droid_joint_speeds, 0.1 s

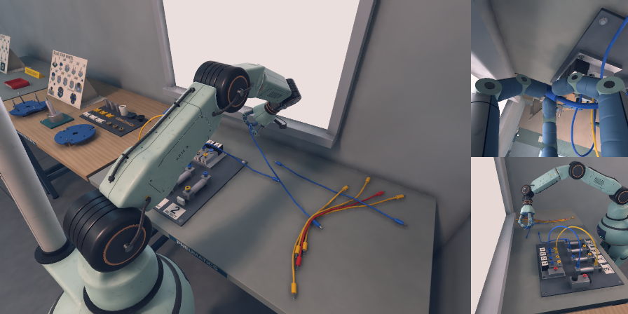R joints 5 51 60 -136 -67 -12, 666 106 161, 10 63 -77, -98 20 4, 12, tips 0 -13 130, 13 5 131, -13 7 132. Torso joints 303. Base. Camera -120 -369 693, 65 46 -60, 57 -82 -1

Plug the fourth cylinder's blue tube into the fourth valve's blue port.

[-0.13, 0.02, -0.04, -0.05, -0.13, 0.83, 1.00, 0.000, 0.000, 0.000, 0.000, 0.000, 0.000, 0.000, 0.000, 0.000, 0.000, 0.000, 0.000, 0.00]
